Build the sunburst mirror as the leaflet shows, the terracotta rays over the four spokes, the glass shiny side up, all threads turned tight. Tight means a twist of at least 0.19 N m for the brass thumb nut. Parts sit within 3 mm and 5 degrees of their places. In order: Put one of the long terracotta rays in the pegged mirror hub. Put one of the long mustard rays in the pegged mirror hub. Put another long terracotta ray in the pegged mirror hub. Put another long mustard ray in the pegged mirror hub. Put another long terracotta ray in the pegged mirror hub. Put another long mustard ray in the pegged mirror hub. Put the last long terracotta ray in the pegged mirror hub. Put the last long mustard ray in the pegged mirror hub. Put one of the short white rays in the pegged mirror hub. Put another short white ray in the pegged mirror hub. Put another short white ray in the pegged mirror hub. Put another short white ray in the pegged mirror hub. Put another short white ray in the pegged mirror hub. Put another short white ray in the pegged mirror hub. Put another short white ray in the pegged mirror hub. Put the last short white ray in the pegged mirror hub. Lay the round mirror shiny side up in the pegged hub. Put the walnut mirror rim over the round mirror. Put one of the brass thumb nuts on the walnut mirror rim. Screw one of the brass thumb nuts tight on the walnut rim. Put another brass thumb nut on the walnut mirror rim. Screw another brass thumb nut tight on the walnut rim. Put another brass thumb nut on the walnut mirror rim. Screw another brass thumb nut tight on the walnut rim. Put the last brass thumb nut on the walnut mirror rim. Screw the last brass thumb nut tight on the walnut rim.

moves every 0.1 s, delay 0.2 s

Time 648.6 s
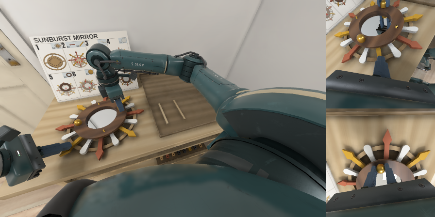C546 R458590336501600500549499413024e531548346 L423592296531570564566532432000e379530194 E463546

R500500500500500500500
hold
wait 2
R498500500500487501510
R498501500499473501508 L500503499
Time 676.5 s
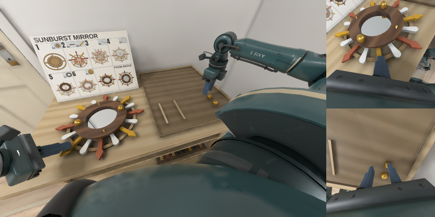C546 R562587363500600500569500572038e614537310 L423592296532571564567531432000e379530194 E463546

R505504502
hold
hold
hold
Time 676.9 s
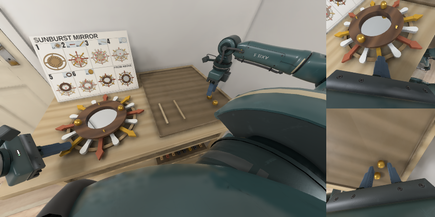C546 R566590364500600500567500574038e615536307 L423592296532571564567531432000e379530194 E463546

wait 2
R500505500500500501496
R500510500
R501514500
R501516500
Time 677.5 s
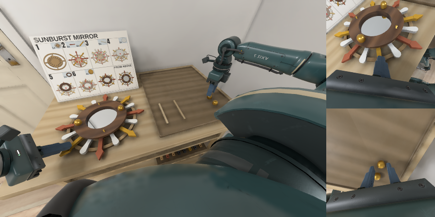C546 R566591364500600500567500574034e615536307 L423592296532570564567531432000e379530194 E463546

R500512500
R499507500500500500466
hold
R500501501
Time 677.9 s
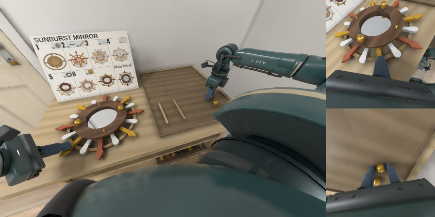C546 R566597363500600500567500574029e615536306 L423592296532571563567531432000e379530194 E463546

hold
R500500501
R500494500
R499485500501499500500
R493472499500495500500e499504503
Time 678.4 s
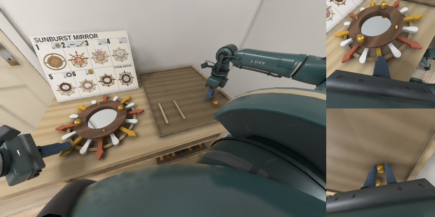C546 R566597364500600500567500574024e615536307 L423592296532570564567531432000e379530194 E463546

R483464498500488500500e494506511
R463472495500477499500e487507523
R445485492500467499500 L500504499
R438494492500461500500
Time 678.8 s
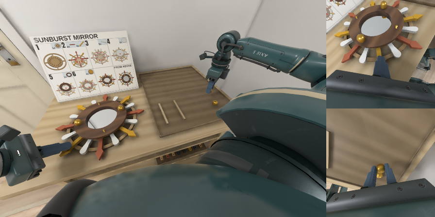C546 R561584363499600501557500582024e615537308 L423592296532571564567531432000e379530194 E463546

R441498492500459500500
R445500492500458500500 L500503499
R448500492500458500500
R450500493500459500500e463503529
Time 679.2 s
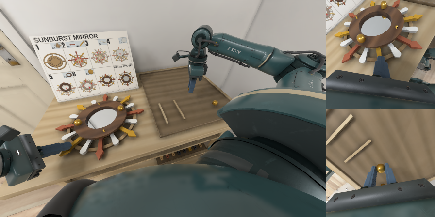C546 R535582359500600500500500600024e603541324 L423592295532570564567532432000e379530194 E463546

R452500494500459500500
R453500494500458500500
R454500493500458500500
R454500493500458501500
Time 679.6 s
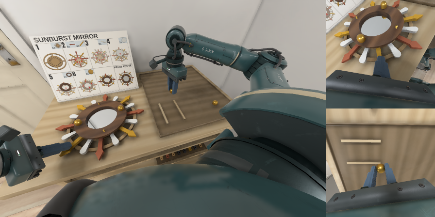C546 R513582356500600500440500580024e586543337 L423592295532570564567531432000e379530194 E463546

R454500494500458501500
R454500494500458500500
R454500493500458500500
R453499493500458500500
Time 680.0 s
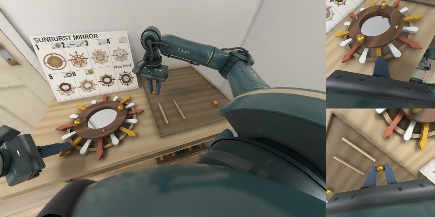C546 R492582353500600500404500528024e568545345 L423592295532570564567531432000e379530194 E463546

R452499494501459500500
R449500493501459501500
R447500492500458501500
R443500492500458500500
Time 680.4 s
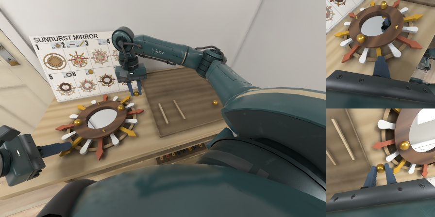C546 R471582350501600500406501466024e547545348 L423592295532570564567531432000e379530194 E463546

R439500491500459500500
R441501492500464501500
R447502493501471501500
R460504495501482501500
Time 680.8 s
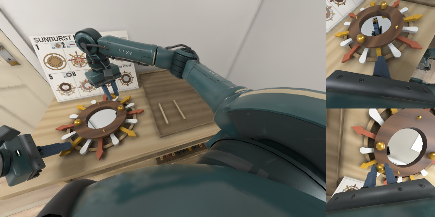C546 R446582346501600499444500417024e522542344 L423592295532570564567531432000e379530194 E463546

R473505497500491501500
R485504499
R493503500
hold
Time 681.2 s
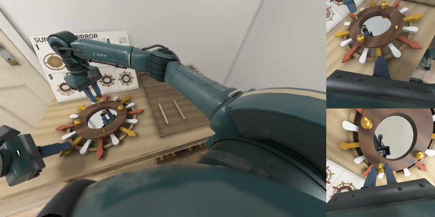C546 R430584344500600499465500406024e505540335 L423592296532570564567531432000e379530194 E463546

R500501500500500500500
R500500500
hold
hold
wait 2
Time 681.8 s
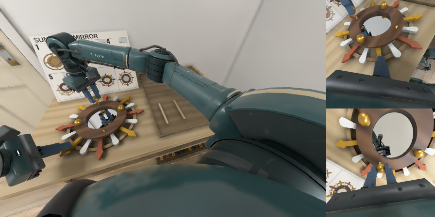C546 R429584344500600500465500406024e503540334 L423592295532570564567531432000e379530194 E463546

R501504501
R502509501
R501510501
R500508501
R500507500
R500505500
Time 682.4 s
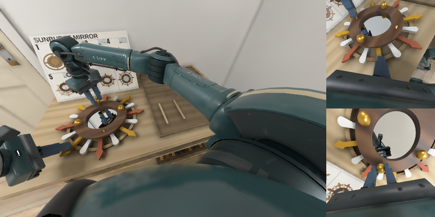C546 R430587345500600500465500406024e504542335 L423592295532570564567531432000e379530194 E463546

R500503500
hold
L500504499
hold
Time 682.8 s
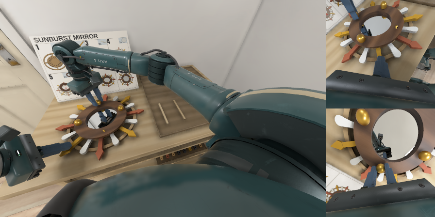C546 R430589345500600500465500406024e504543335 L423592295531570564567532432000e379530194 E463546

R500501500500502500500
R500501500500512500500
R500501500500525500500
R500501500500540500500
R500501500500552500500 L500503499
R500501501500557500500
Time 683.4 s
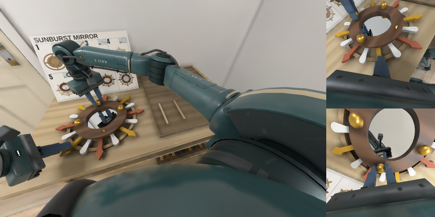C546 R430589345500600500448500415024e504543335 L423592296532570564567532432000e379530194 E463546

R500501501500557500500
R500501501500558500500
R500501501500558500500
R500501501500558500500 L500504499
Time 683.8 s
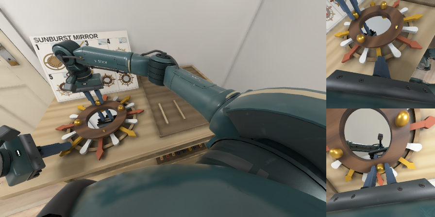C546 R430589344500600500402500480024e504544335 L423592296532570564567532432000e379530194 E463546

R501501501500558500500
R501501501499558500500
R501501501499558500500
R501501501500558499500 L500503499
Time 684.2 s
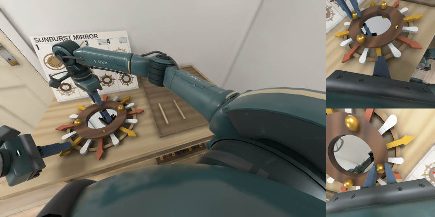C546 R429589345500600500422500562024e503544335 L423592296532570564567532432000e379530194 E463546

R501501500500558499500
R501501500499558499500e499508498
R501501500499558500500
R501501500499558500500
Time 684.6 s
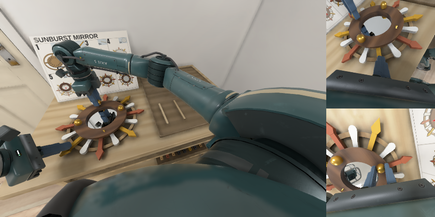C546 R429589345500600500498500600024e503545334 L423592295532570564567531432000e379530194 E463546

R501501500499558500500
R501501500499558500500 L500504499
R501501499499558500500
R501501499499558500500
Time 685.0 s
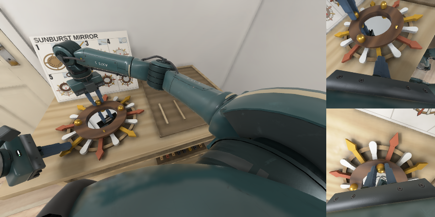C546 R429590345500600500576500565024e503548334 L423592295532570564567531432000e379530194 E463546

R500501499499558500500 L500503499
R500501499499558500500
R500501499499557500500
R500501499499557500500
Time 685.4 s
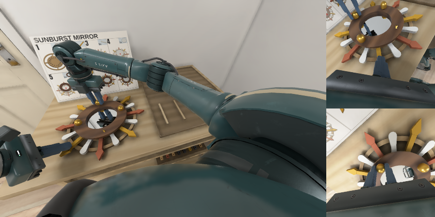C546 R430590345500600500599500483024e503549334 L423592295532570564567531432000e379530194 E463546

R500501499499556500500
R500501500499546500500
R500501500500533500500
R500501500500518500500
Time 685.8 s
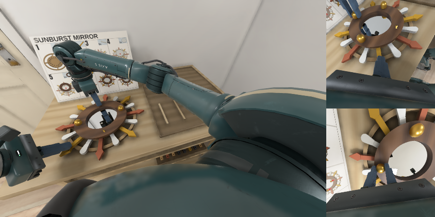C546 R430590345500600500551500414024e502551333 L423592295532570564567531432000e379530194 E463546

L500504499
hold
hold
R499501500500488500510e499502499
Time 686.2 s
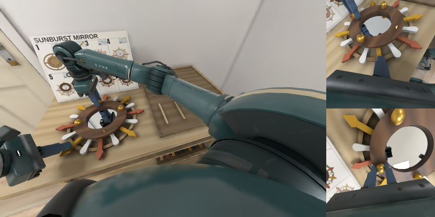C546 R430590345500600500522500402024e502551333 L423592295531570564567532432000e379530194 E463546

R499501500500474500508
R500501500500459500500
R500500501500448500500 L500503499
R500500500500444500500
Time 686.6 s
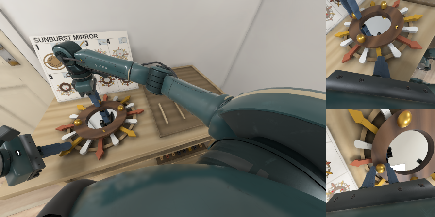C546 R430590344500600500540500408032e502552333 L423592296532570564567532432000e379530194 E463546

R500500500500443500500
R500500500500442500500
R499500500500442500500
R499500500500443500500 L500504499
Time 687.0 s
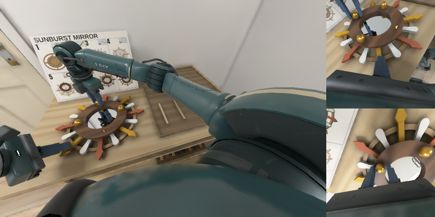C546 R430590345500600500594500467032e503549334 L423592295532570564567531432000e379530194 E463546

R500500500500443500500
R500500500500442501500
R500500500500442501500
R500500501500443500500
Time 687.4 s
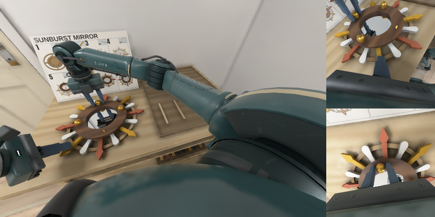C546 R430590345500600500586500551032e503547334 L423592296532570564567532432000e379530194 E463546

R500500501500443500500
R499500500500443500500
R500500500501443500500
R500500500500442500500e502500500
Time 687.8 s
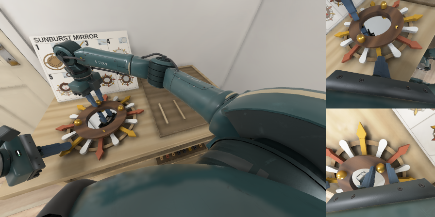C546 R430590345500600499516501599032e503545334 L423592295532570564567532432000e379530194 E463546

R500501500500442500500
R499501500500443500500
R500500500500443500500
R500500500500442500500
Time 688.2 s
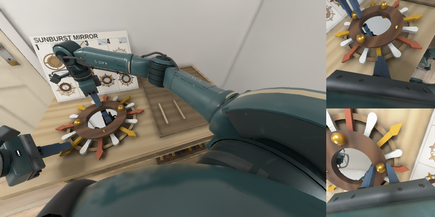C546 R430590345500600500435500576032e503545335 L423592295532570564567532432000e379530194 E463546

R500500500500442500500
R499500500500443500500
R499500501500443500500
R500500500500443500500
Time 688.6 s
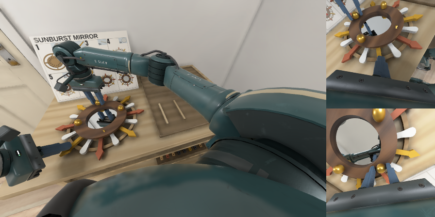C546 R430590345500600500400500498032e504543335 L423592295532570564567532432000e379530194 E463546

R500500500500444500485
R500501500500454500500
R500501500500470500500
R500501500500495500500
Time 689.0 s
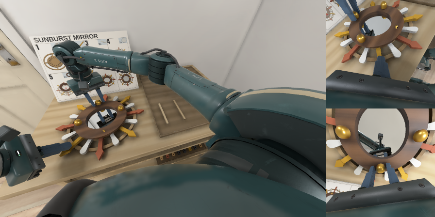C546 R430590345500600500436500423031e504542335 L423592295532570564567532432000e379530194 E463546

R500501500500519500500
R500501500500539500500
R500501500500552499490e499506498
R500501500499557500500
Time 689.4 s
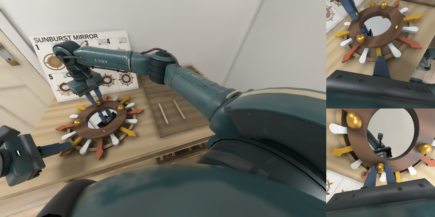C546 R430590345500600500446500416024e504542335 L423592295532570564567532432000e379530194 E463546

R500501500499558500500
R500501500500558500500
R500501500500558500500
R500501500499558500500
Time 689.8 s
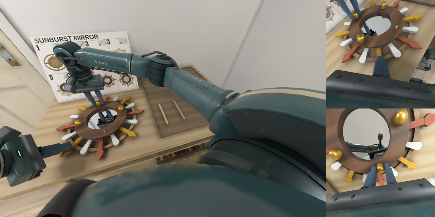C546 R430590345500600500401500483024e504544335 L423592296532570564567532432000e379530194 E463546

R500501500499558500500
R500501500500558500500
R500501500500558499500
R501501500499557500500
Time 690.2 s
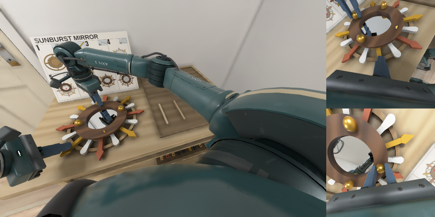C546 R430590345500600500424500565024e504545335 L423592296532570564567532432000e379530194 E463546

R501501500499557500500
R501501500499558499500
R500501500499558499500 L500503499
R500501500499558500500e499507499
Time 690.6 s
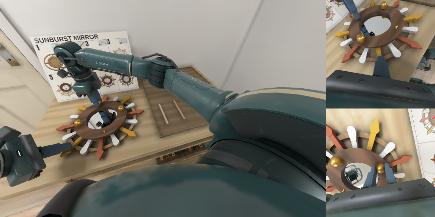C546 R430590345499600500501500600024e504546335 L423592295532570564567532432000e379530194 E463546

R500501500500558500500
R501501500499558500500 L500504499
R500501500499558500500
R500501500500558500500 L500503499
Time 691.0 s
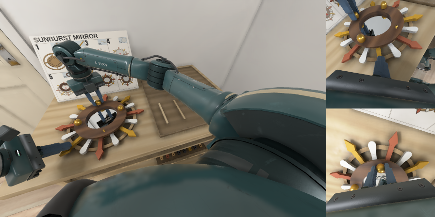C546 R430590345500600500578500563024e503547334 L423592295532570564567531432000e379530194 E463546

R500501500500558500500
R500501500499558500500
R500501500499558500500 L500504499
R500501500500557500500
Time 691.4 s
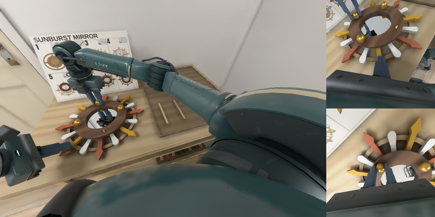C546 R430590345500600500598500480024e503549334 L423592295532570564567531432000e379530194 E463546

R500501500500555499500e498508496
R500501500499546500500
R500501500499533500500
R500501500500518500500
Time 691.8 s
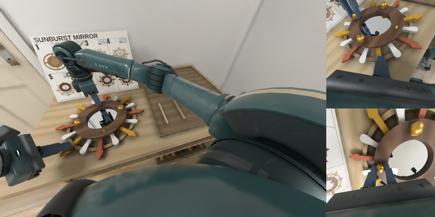C546 R430590345500600500549500413024e502551333 L423592295532570564567532432000e379530194 E463546

hold
hold
hold
R500501500500488500510
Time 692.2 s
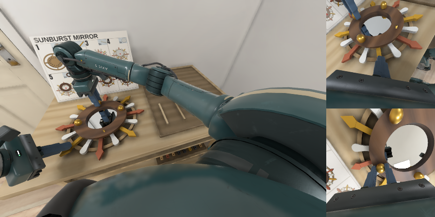C546 R430590345500600500519500402024e502552333 L423592295532570564567532432000e379530194 E463546

R500501500500473500508
R500501500500459500500
R500499501500448500500
R500499501500444500500
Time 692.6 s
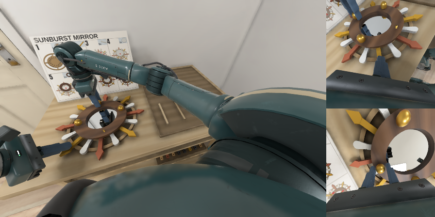C546 R430590344500600500538500407032e502552333 L423592295532570564567532432000e379530194 E463546

R499500500500443500500 L500503499
R499501500500442500500
R499500500501442500500 L500504499
R500500500501442500500
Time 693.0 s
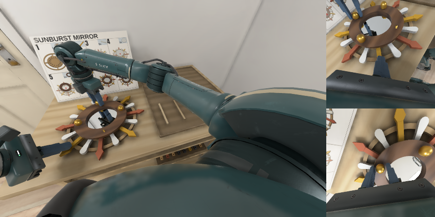C546 R430590345500600499593500464032e503550334 L423592295532570564567531432000e379530194 E463546

R500500500500442500500
R500500500500443500500
R500500500500443500500
R500500500500442500500
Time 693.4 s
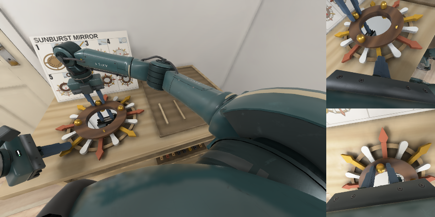C546 R430590345500600500587500550032e503547334 L423592296532570564567532432000e379530194 E463546

R500500501500442500500
R500501500500442500500
R499500500500443500500
R499500500500443500500
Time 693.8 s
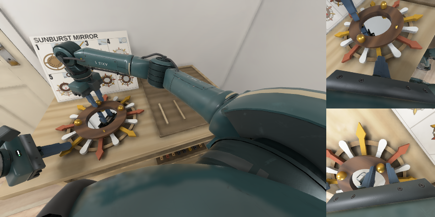C546 R430590345500600500518500598032e503546334 L423592295532570564567532432000e379530194 E463546

R500500500500442500500e500502500
R500500500500442500500
R500501500500442500500
R500500501500442500500 L500503499
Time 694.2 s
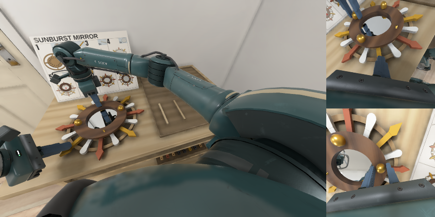C546 R430590345500600500436500577032e503545335 L423592296532570564567532432000e379530194 E463546

R500500501500443500500
R500500500500443500500
R500501499500442500500 L500504499
R499500500500442500500
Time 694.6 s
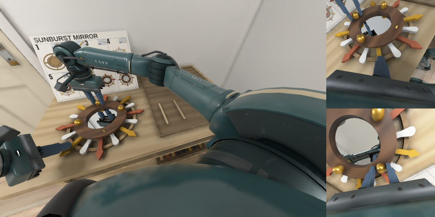C546 R430590345500600500400500500032e504544335 L423592295532570564567531432000e379530194 E463546

R499500500500445500485
R500500500500455500500
R500500500500469500500
R500500500500494500500
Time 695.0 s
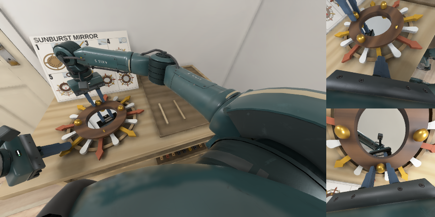C546 R430590345500600500435500424028e504543335 L423592295532570564567532432000e379530194 E463546

R500500500500519500500
R500500500500540500500
R500500500500552500490
R500500500500557499500
